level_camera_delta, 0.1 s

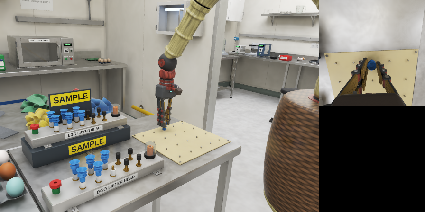R 45 422 1074, 1 100 0, 75 0 66, 24. Base. Camera 1319, 1 31 95, 100 -5 0

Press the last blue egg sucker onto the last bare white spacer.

R499485499500500500476 B500500500
